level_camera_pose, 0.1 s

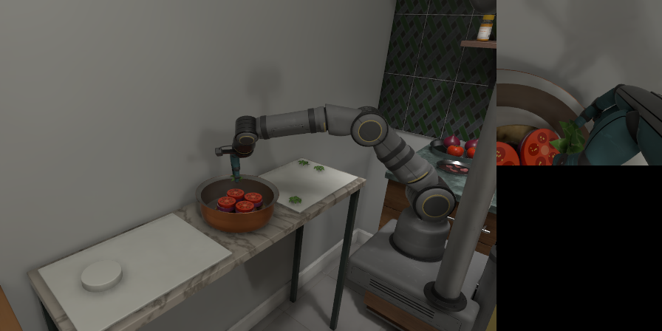R -30 471 1005, 0 100 1, -18 -1 98, 24, tips 13 14 104, 13 63 105, 5 37 57. Base. Camera 586, 1 40 92, 100 -2 0
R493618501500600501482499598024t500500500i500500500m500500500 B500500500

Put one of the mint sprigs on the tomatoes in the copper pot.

R492618501500600501482499598009t500503500i500497500
